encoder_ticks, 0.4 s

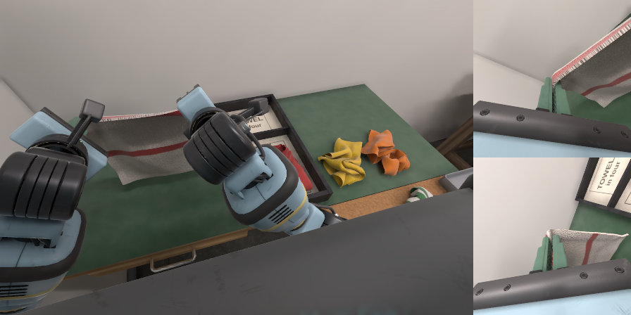R joints 47 -1 -43 125 -25 -97 96, 502 -45 1104, 92 0 -39, -34 -46 -82, 5. L joints 44 20 -33 136 -16 -98 -26, 503 196 1108, 92 16 -34, -24 -46 -86, 3. Torso joints 483. Base. Head -15 52. Camera 131 -19 1398, 59 -16 -79, -26 -97 0
2578,2037,1559,3473,1769,949,3138,5,2554,2274,1675,3597,1871,936,1749,3,483,0,0,2048,1877,2641

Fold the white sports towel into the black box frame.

2578,2037,1559,3473,1768,948,3138,4,2554,2274,1674,3596,1869,937,1749,1,483,0,0,2048,1877,2640
